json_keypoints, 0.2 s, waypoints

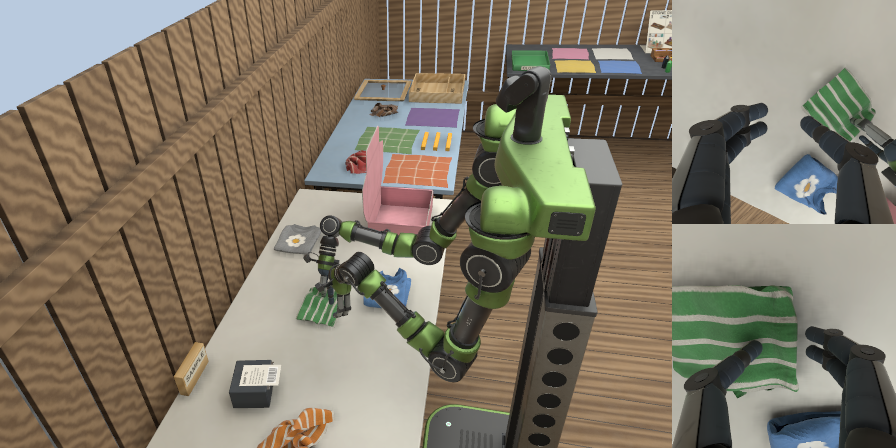R 623 -207 38, 9 0 -100, -1 -100 0, 48, tips 0 -33 146, 12 32 147, -12 32 147. L 525 12 163, 21 0 -98, 62 -77 14, 36, tips 0 27 145, 12 -26 146, -12 -26 146. Base. Camera 152 1161 1299, 24 -79 -56, -97 -24 -7
{"right": {"points": [612.6, -207.3, 157.2, 623.5, -173.5, 37.7, 623.1, -241.1, 37.7], "thumb": [0.0, -33.0, 145.5], "index": [11.5, 31.5, 146.6], "middle": [-11.5, 31.7, 146.5]}, "left": {"points": [499.2, 11.8, 279.8, 542.0, -9.8, 166.3, 507.2, 33.1, 158.7], "thumb": [0.0, 27.1, 145.4], "index": [11.5, -25.8, 146.4], "middle": [-11.5, -25.8, 146.5]}, "base": [0.0, 0.0, 0.000]}

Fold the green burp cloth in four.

{"right": {"points": [612.2, -207.8, 137.3, 623.0, -173.8, 17.8, 622.6, -241.7, 17.8], "thumb": [0.0, -33.3, 145.6], "index": [11.5, 31.4, 146.6], "middle": [-11.5, 32.5, 146.5]}, "left": {"points": [499.2, 12.0, 279.9, 542.1, -9.8, 166.5, 507.0, 33.5, 158.8], "thumb": [0.0, 27.5, 145.3], "index": [11.5, -25.9, 146.4], "middle": [-11.5, -25.9, 146.4]}, "base": [0.0, -0.1, 0.000]}
